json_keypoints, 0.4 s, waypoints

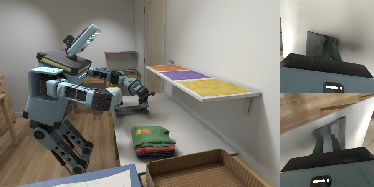R 394 44 57, 0 55 -84, -17 83 54, 26. L 620 84 56, 15 56 -82, 16 -83 -54, 25. Base. Camera 539 -1139 598, 3 95 -33, 100 -4 -1
{"right": {"points": [394.3, -21.4, 158.0, 398.2, 25.0, 45.0, 390.4, 63.1, 69.8]}, "left": {"points": [602.7, 17.5, 153.6, 624.1, 65.7, 43.4, 616.8, 103.0, 67.6]}, "base": [0.0, 0.0, 0.000]}

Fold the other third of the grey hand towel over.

{"right": {"points": [396.7, -35.0, 186.9, 403.7, -5.4, 68.5, 395.2, 35.9, 87.4]}, "left": {"points": [604.9, 5.8, 181.9, 630.1, 36.9, 66.3, 621.4, 79.9, 85.9]}, "base": [0.0, 0.1, 0.000]}
